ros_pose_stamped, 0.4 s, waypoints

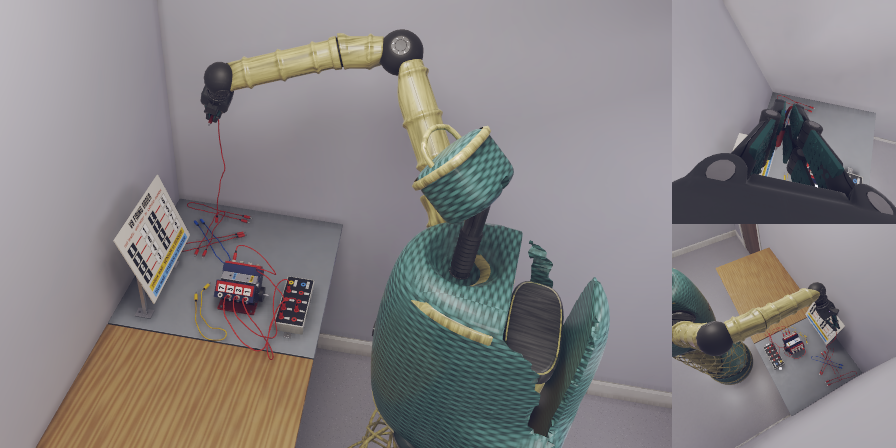R 881 -455 603, 39 -48 -78, -92 -23 -32, 9. Base. Camera 56 934 1534, 21 -73 -65, -94 -34 8
pose: {position: {x: 0.8807, y: -0.4554, z: 0.6032}, orientation: {x: 0.714, y: -0.618, z: 0.324, w: 0.058}}
gripper: {position: 0.0093}
base: {forward: 0.0000, left: 0.0000, turn_left: 0.000}

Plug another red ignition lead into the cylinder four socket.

pose: {position: {x: 0.7752, y: -0.5284, z: 0.5280}, orientation: {x: 0.724, y: -0.608, z: 0.297, w: 0.138}}
gripper: {position: 0.0000}
